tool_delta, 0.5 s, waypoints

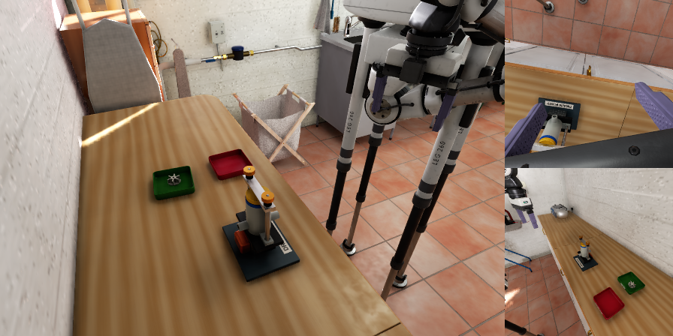R 294 283 549, 0 100 0, 72 0 -70, 110. Base. Camera 1561, -1 60 80, 100 2 0

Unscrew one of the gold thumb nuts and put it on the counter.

R379344520501500472500
